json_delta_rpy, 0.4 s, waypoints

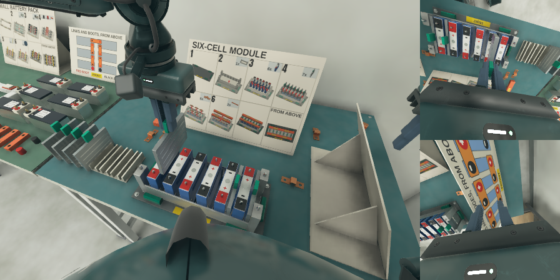R 302 -401 232, 0 0 -100, -49 -87 0, 33. L 392 54 241, 0 0 -100, 43 90 0, 8. Base. Head -5 47. Camera 109 -7 491, 68 -6 -73, -8 -100 0

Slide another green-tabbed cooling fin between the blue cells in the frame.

{"right": {"position": {"x": 0.0, "y": 0.2, "z": 0.1}}, "left": {"position": {"x": -46.2, "y": -100.7, "z": -26.2}, "rotation": {"roll": -0.2, "pitch": 0.0, "yaw": 0.3}, "grip": 0.00}, "base": {"forward": -0.1, "left": 0.0, "turn_left": 0.0}}
